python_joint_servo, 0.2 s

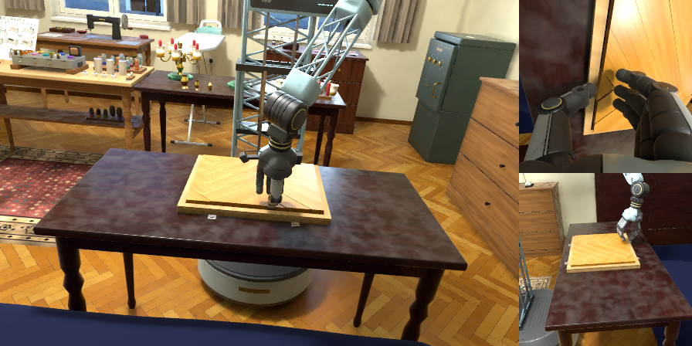R joints -30 87 -38 87 64 47 134, 669 14 72, -25 -4 -97, -96 -13 25, 30, tips 0 -28 176, 30 26 178, 0 26 178, -30 26 178. Torso joints 830. Camera 1653 -26 612, -90 0 -43, -4 100 8
arm.servo_j([-0.519, 1.518, -0.664, 1.512, 1.121, 0.818, 2.331])
arm.gripper.move(0.030)
arm.move_thumb(0.000, -0.028, 0.176)
arm.move_index(0.030, 0.026, 0.178)
arm.move_middle(0.000, 0.026, 0.178)
arm.move_ring(-0.030, 0.026, 0.178)
torso.move(0.830)

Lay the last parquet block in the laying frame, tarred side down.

arm.servo_j([-0.552, 1.470, -0.650, 1.597, 1.135, 0.782, 2.290])
arm.gripper.move(0.038)
arm.move_thumb(0.000, -0.033, 0.176)
arm.move_index(0.030, 0.031, 0.178)
arm.move_middle(0.000, 0.031, 0.178)
arm.move_ring(-0.030, 0.030, 0.178)
torso.move(0.829)
